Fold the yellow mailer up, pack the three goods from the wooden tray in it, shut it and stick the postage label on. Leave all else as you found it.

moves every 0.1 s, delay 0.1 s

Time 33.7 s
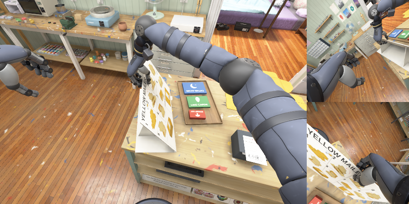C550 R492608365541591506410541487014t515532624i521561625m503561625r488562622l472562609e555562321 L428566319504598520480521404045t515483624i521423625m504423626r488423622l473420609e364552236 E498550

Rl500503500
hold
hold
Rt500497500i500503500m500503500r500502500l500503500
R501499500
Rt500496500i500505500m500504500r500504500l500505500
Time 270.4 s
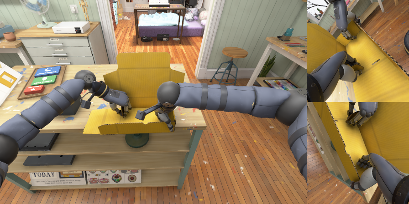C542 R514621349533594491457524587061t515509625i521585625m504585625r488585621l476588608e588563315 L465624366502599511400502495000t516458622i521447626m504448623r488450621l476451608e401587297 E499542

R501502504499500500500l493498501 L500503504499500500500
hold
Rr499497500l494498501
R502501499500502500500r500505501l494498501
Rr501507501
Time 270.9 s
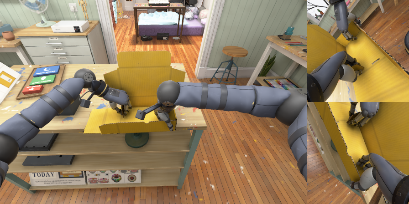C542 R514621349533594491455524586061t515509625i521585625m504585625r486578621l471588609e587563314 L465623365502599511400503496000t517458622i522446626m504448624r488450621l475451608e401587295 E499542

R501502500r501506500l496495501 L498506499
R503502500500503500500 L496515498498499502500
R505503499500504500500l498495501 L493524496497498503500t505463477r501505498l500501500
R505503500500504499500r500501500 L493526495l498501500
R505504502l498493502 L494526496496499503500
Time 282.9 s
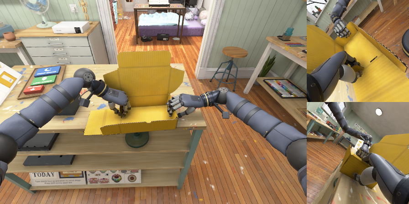C542 R524621361439579495422438493013t516537623i521565623m504564624r487567621l472586608e603592298 L464623365499600509400500494002t516462623i522445625m504445624r488446622l474447609e400586296 E499542

Li499491500
Lt499504501i500490500l499492500
Lt499503501i500491501
L500505502t499506501i500490501m500497500r500497500l501497500
Lt500507501
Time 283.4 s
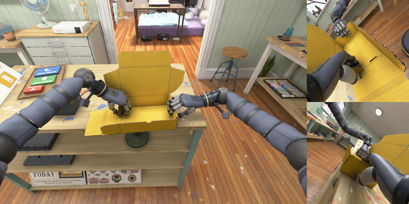C542 R524621361438579495422438493012t516537623i521565623m504564624r487566621l472585608e603592298 L463623365499600509400500494014t515467624i521437624m504438625r488437622l472435609e400586296 E499542

Lt500509500i500491501m500495500r500495500l500495500
L500504502t500508500i500492501
L500502501t500507500
L501491499t500501500
L501478497t500498500i500496501
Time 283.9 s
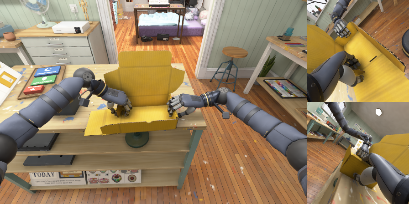C542 R524621361438579495422438493012t516537623i521565623m504563623r487566621l472585608e603592298 L463622364499600509400500494030t515477624i521430625m504433625r488432622l473430609e400586296 E499542

Rm501497498r501496499l500495501 L501470496t501488498i500505499m500502499e494485502
L501468494500499499500t502486497i500508499m500501499r500498500l500498500
Rt504533480m500496498l500496501 L505469492501494498500t501502500i500503500m500498500
Rt504531482i500483494m500494498r500495499 L510471490502489496500t501508502
Rt504531482i500480493m500492497 L514476490504486495500t500512503m500497501
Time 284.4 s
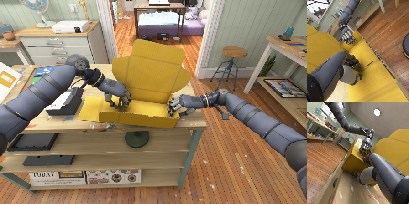C542 R524622361437577495423437494005t516543621i520563623m504564623r488565621l473581609e603593297 L465607360500600509400500491019t515467622i521432625m504433624r488430622l473428609e397580295 E499542

L516482491504485495500t500505501
L516487491504484494500t500501500
Ri498479492m500491497r500495499 L516489491505484494500t500498499
L516490491505484494500t500498500
L518491492505484494500t500499500
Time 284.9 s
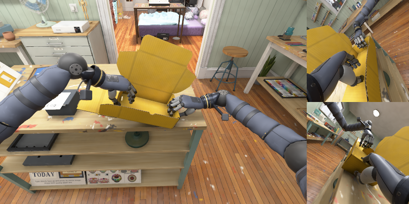C542 R523623361436577495424436495004t517544621i521563624m504564623r488564621l473579610e602593297 L473597355505598518408512464031t515477624i521430625m504431625r488430622l473428609e392579291 E499542

L521493492505484495500
Ri500478491m501491497r501494498 L525495492505484495500
L529498493506484495500
L531500493507484495500
L533501493507484495500
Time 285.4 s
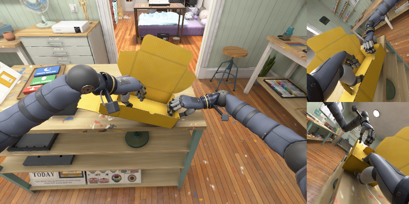C542 R523623361436576495424436494004t516544621i517562624m504563623r488564621l473579610e602593297 L486593352507595530424525440030t515475624i521430625m504431625r488430622l473428609e395582293 E499542

L534501494507484496500
L534501494508484496500e538512517
L534502493508485496500
R500505500 L534501493507484496500
L532501494507485496500
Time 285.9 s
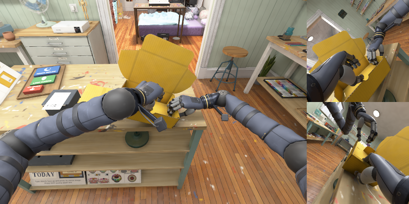C542 R523623361436576495424436494003t515544621i517562624m504563623r488564621l473579610e602593297 L503593349504589545447540425030t515475624i521430625m504431625r488430622l473428609e413590301 E499542

L520501497505491498500
Rt505530483i503477491r500495499
hold
L499500501500500500500
hold
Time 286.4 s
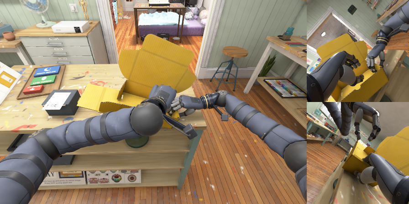C542 R523623361436576495424435494003t515544621i517562624m504563623r487563621l472579610e602593297 L512593347500586551459547422030t515475624i521430625m504431625r488430622l473428609e426593305 E499542

Ri503476490 Lt515494500i501489501m500495502r500499500
Lt539476493i502465497m500476504r499488502l498496500
Lt550457477i504445486m500443496r498465500l494482497
Lt536443462i505442473m500429480r496440486l491468490
Lt503441455i504464478m501449479r496443476l490459481
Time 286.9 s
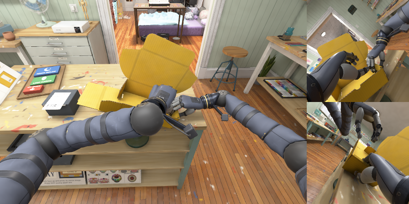C542 R523623361436576495424435494003t515544622i517562624m504563623r487563621l472579610e602593297 L512593347500586551459547422040t553455618i523396623m504403630r487415624l470422609e427593305 E499542

Lt492462470i502485488m501477484r498467481l494469481
Lt489482486i500494494m500493493l498489492
Lt497499500i497506506m500502501r500496497l500498498
Rt505529483i503475489 Lt496513509i491537524m499543518r500517511l500508506
Lt489527514i491571528m500589503r503569514l505537514
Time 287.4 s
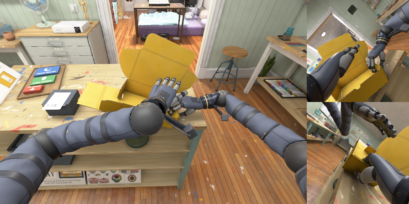C542 R523623361436576495424435494003t515544622i517562624m504563623r487563621l472579610e602593297 L512593347500586551459547422027t560398575i526360601m504352608r483360602l462383591e426593305 E499542

Lt477540509i495582515m502594466r506596481l513571495
Ri496479491 Lt467544498i499553502m503558453r507575454l514567468
Lt474532492i501523497r504531455l505539460
Lt486516494i500504499r501505479l505509472
Ri500476489r500494498 Lt493505496i500504499m500500494r500501493l504501492
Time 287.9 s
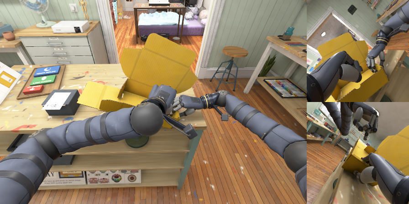C542 R523623361436576495424435495003t517544622i520563624m504563624r487563621l472579610e602593297 L512593347500586551459547422000t529450585i517448626m506456580r490460575l474461571e426593305 E499542

Lt498502499i500503499r500500495l501500495
R499503500500501494500e504492502 Lt498502499i500503499
R497501499500501490500
R497500499499501488500 Li500501500
R497500499499501487500 L499501500
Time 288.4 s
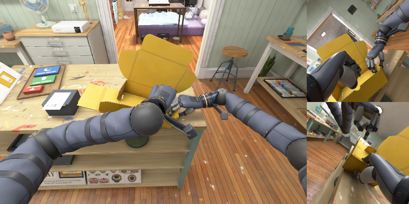C542 R523623361441581495420441494003t516544622i519562624m504563624r487563621l472579610e603591298 L512593347500586551459547422000t521455581i517451625m506456575r490460566l478461560e426593305 E499542

R497500499500501487500 L497500500499501500500
R497500499500500488500 L494499500
R496501499500500488500 L493499501498501500500
R496501500500500488500t504528484i501475488 L493500501498501500500
R496501500500500488500 L493500500499502500500
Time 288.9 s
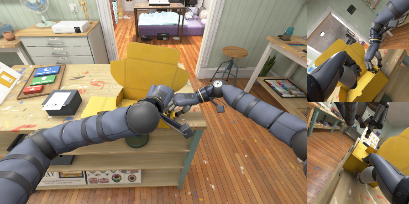C542 R522622360461592496408460495003t516544622i519563624m504563623r487562621l472579610e604583301 L510593347501587550458545421000t521456580i517452624m506456575r490460566l478461560e424593304 E499542

R497501499500500489500 L493500500499502500500
R504502496500500493500e504488501 L493499501498501500500
R512502493e510494495 L493499501498501500500
R516502492 L493499500499502500500
R516502492 L494499500499502500500
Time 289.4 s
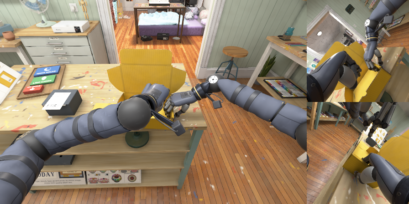C542 R523622359475597496403475495003t517544622i519562624m504562623r487561621l472579610e605577302 L506593347502588547456543421000t521456580i517452624m506456575r490460566l478461560e420592303 E499542

R516502493 L493500501498501500500
R516502493 L493500501498501499500
R516502493 L493499500498502499500
R515502492 L493499500
R510502495 L493499501499501500500
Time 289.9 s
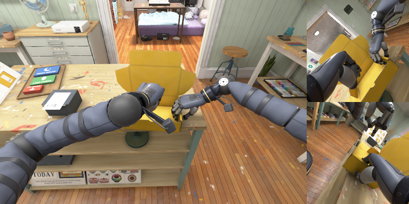C542 R531622356475597496403475495003t517544622i519562624m504562623r487561620l472579610e611577297 L503592347504589544454541421000t521456580i517452624m506456575r490460566l478461560e415592301 E499542

R504502498500500500500m500493497r501498500 L493500501499501500500
L493500501498502500500
L493500500
Rr500497499l500501500 L493499500499501500500
Rt502527485r500496499 L493499500498502500500e491493498
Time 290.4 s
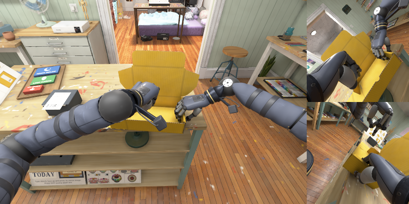C542 R534622354475597497403475495003t517544622i519562624m504562623r487561621l472579610e613577296 L499592347506590542452539422000t521456580i517452624m506456575r490460566l478461560e411591299 E499542

L493499501
L492500501499501500500
Rr500499500 L493500501498502500500
L493499501
L493499501498501500500
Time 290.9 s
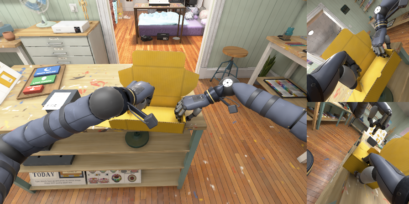C542 R534622354475597497403475495003t517544622i519562624m504562623r487560621l472580610e613577296 L495592347507592539450537422000t521456580i517452624m506456575r490460566l478461560e406589297 E499542

L494499501
L493500501499502500500
L493500500499502500500
L493500500498502500500
L493499501
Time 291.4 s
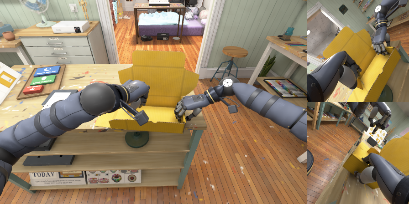C542 R534622354475597497403475495003t517544622i519562624m504562623r487561621l472580610e613577296 L491591347508593537448536423000t521456580i517452624m506456575r490460566l478461560e402588295 E499542

L492499502498501500500
L492500501498501500500
L492500501498501500500
L493500501498501500500
Rt501527485 L491500502498501500500
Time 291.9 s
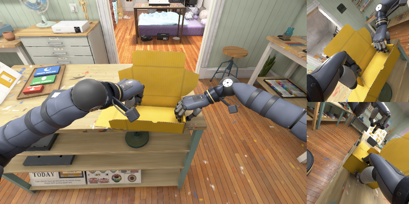C542 R534622354475597497403475495003t517544622i519562624m504562623r487561621l472580610e613577296 L487591347509594534446533423000t521456580i517452624m506456575r490460566l478461560e398587293 E499542

L490500502498501500500
L488501502497500500500
L486502504496499500500
L479504508493497500500
L471506512491494500500
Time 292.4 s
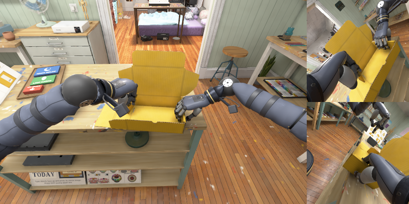C542 R534622354475597497403475495003t516544622i519562624m504562623r487561621l472580610e613577296 L481591348509595529446529421000t521456580i517452624m506456575r490460566l478461560e394586290 E499542

L463508515489491500500
L462510516487489500500
L476507511491492500500
Rt501526486m500494498
L500500501
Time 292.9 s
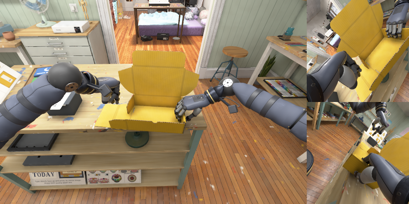C542 R534622354475597497403475495003t516544622i519562624m504562623r487561621l472580610e613577296 L464596354507599512458514410000t521456580i517452624m506456575r490460566l478461560e389583286 E499542

hold
Rt501528486i500474488m500493498r501495498
Lt500499505i499492502m500500504r500500501
Lt498509529i499474505m499496521r500502513l501502505
R500503499t501529484i497476489m501494497 Lt495533543i501454503m498474543r498490539l500499526
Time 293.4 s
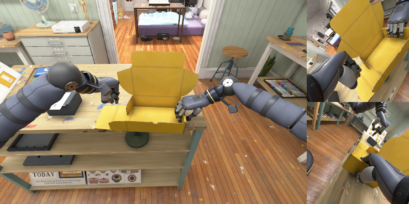C542 R534622355475597497403475495003t517543623i524562624m503561624r487561621l472580610e613577296 L464596354507599512458513410000t521455584i517449625m506457577r490460567l478462560e389583286 E499542

Lt495551535i503456500m498448544r497454553l497475546
Lt496547514i505466495m499448527r496436540l493445540
Ri504472487m501493497 Lt499525501r499447515l494437515
L500500500t500510498i502490497m500484499r501477500l498462498
Lt500505499m500491500r501490498l501485494
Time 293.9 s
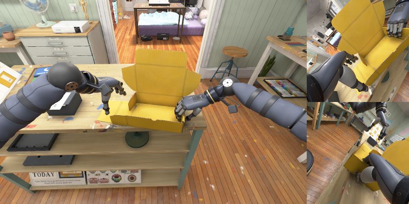C542 R534622355475597497403475495003t516544622i519563624m504561624r487559621l472580610e613577296 L464596354507599512458513410093t515509624i521400626m504401626r487400623l472406607e389583286 E499542

Ri499474488r500497499 Lm500494500l500494497
Ll500495497
hold
L497502506501498500500
L489507523504493499500
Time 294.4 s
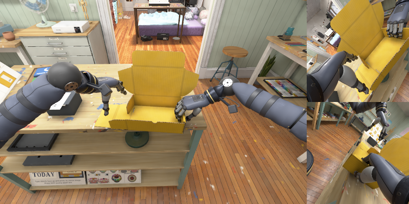C542 R534622355475597497403475495003t517544622i520563624m504562624r487560621l472580610e613577296 L464595354507599512459514410096t515512623i521397625m504394625r488394621l473398603e389583286 E499542

L482511538507489498500
L479513544509487498500
L479513544510486498500e505508501
L479513544509486498500
L480514545509486498500
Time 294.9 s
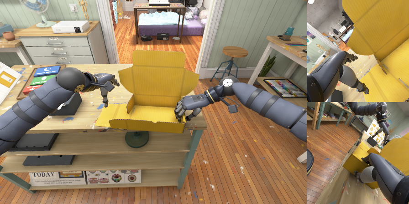C542 R534622355475597497403475495003t517544622i520563624m504562624r487560621l472580610e613577296 L454601375505596526479527406096t515512623i521397625m504394625r488394621l473398604e390587286 E499542

L484516544508488498500
L489519542506492498500
L496522539504496499500
L501524533
L502522521
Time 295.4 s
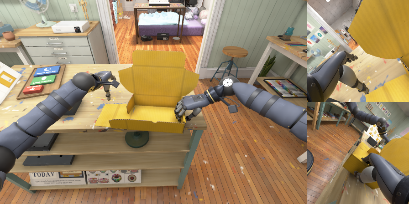C542 R534622354475597497403475495003t517544622i520563624m504562624r487560621l472580610e613577296 L448611397504593536494536407096t515512623i521397625m504394625r488394621l473398604e399592291 E499542

L501519509
L500517501
L500515497
L500509492e494502494
L499502488
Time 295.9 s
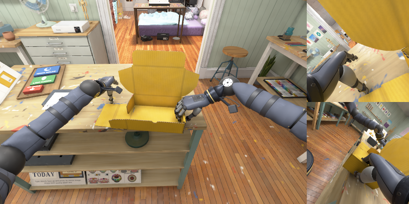C542 R534622354475597497403475495003t517544622i520563624m504562624r487560621l472580610e613577296 L448620400504593537494537407096t515512623i521397625m504394625r488394621l473398604e403596292 E499542

L498502486
L499502486
L499502486t500503499
L499502486
L499502486t500504499
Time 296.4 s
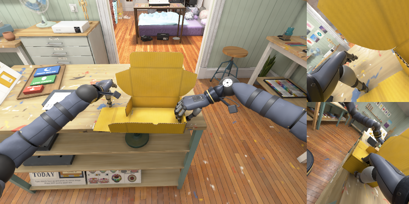C542 R534622354475597497403475495003t516544622i520562624m504562624r487562622l472580610e613577296 L447620393503593537494537407096t515510624i521397625m504394625r488394621l473398604e398596287 E499542

L499500488t501505498
L499494493t501505498
L500488498t501504499
L500484501
L500486502t500499501
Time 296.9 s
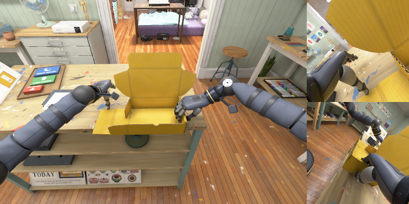C542 R534622354475597497403475494003t515544622i520562624m504563624r487563622l472580610e613577296 L447617389503593537494537407096t515515622i521397625m504394625r488394621l473398604e395596285 E499542

L500492502t500498501
hold
L500500500
hold
L500500499
L500501496498499500500
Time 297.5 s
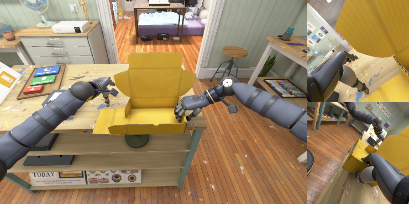C542 R534622354475597497403475495003t515544622i520562624m504563624r487563622l472580610e613577296 L447614389503593537494537407096t515513623i521397625m504394625r488394621l473398603e395595286 E499542

L499501492497499500500
R501502500 L499501491497500501500
Rt502519491i500483493m500495498r501496499 L499501491497500501500
Rt500505499i500496499m500499500r500499500 L499501491497499500500
Rt500499500i500501500m500501500r500501500l500501500 L499501490497499500500
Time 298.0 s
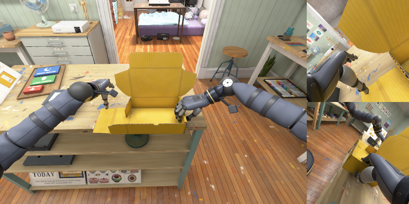C542 R534622354475597497403475495004t516544622i520562624m504563624r487563622l472580610e613577296 L447614384502594533495533406096t515513623i521397625m504394625r488394621l473398603e394594285 E499542

Rt500498500i500502500m500502500r500503500l500503500 L499501490497500500500
R500501500t500500499i500499500m500500499r500500499l500501500 L499500491497500500500
Rt500499500i500500499m500501500r500501500l500501500 L499500491497500500500
Rt500492500i500505500m500506500r500505500l500505500 L499500490497499500500
Rt500484501i500508500m500507500l500505500 L499501490497499500500
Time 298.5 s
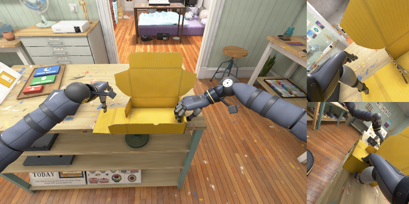C542 R534622354475597496403475495009t516541623i520565624m504565624r487565622l472582610e613577296 L446615379502596527496528404096t515513623i521397625m504394625r488394621l473398603e392594283 E499542

R500499500t500484501i500508501m500506501 L499500490497500500500
Rr500503500l501501499 L498500490496500501500
R500495500t500492501i501503501m500503501r500505500l501502499 L499500490496499501500
R500481500i501500500m500501500l500500499 L499500491497499500500
R500469500t500494501i501502500m500503500r501505500l500501500e503485502 L499501491497499500500e495496498
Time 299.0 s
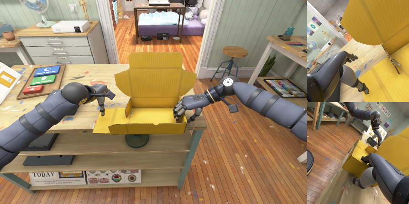C542 R534620354475597496403475495036t515523624i521574626m503573625r487573622l473588609e613577296 L446615373501598522497522402096t515513623i521397625m504394625r488394621l473398603e390593281 E499542

R499466500500501500500l500499500e504482501 L499501490497500500500
R496469500500502499500t500495500i500504500m501505500r500504500l500501500 L499500490497500500500
R492476502500504497500l500498500 L499501490497499500500
R488483503500506496500t500495500i500504500m500505500r500504500l500501500 L499501490497499500500
R484489503500508495500i500504500r500504500l500498500 L498500490497500500500
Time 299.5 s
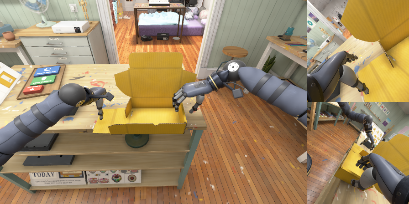C542 R531605355477597498403477499047t515516625i521578625m504578625r487578622l472587609e614569297 L445615368501599517498517401096t515513623i521397625m504394625r488394621l473398603e388592280 E499542

R482493504501510494500t500495500i500505500m500505500r500505500l500501500 L498500490497500500500
R481496504501511493500l500499500 L499500491497500500500
R480497505501511493500t500495500i500504500m500505500r500505500l500502500 L500501492497499501500
R479498505501510493500i500503500 L500500494
R481499505501510493500t500495500i500505500m500504500r500505500l500503499 L501500495499500500500
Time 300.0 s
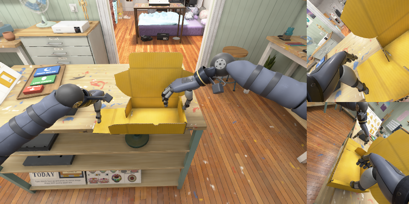C542 R522602357489599502402489517060t515510625i521584625m504585625r487585622l472588609e610564301 L444616363501599511499511401096t515513623i521397625m504394625r488394621l473398603e386591279 E499542

R482501504501510494500m500503500e489486509 L500501495
R484503503501509495500t500495500i500505500m500505500r500505499l500503499 L501501496499500500500
R488507503501507496500l501501500 L501500497498500500500
R491510503501505497500t500495500i500505500m500505500r500505500l501502499 L502499497
R494513502501503497500l500503499 L502500497
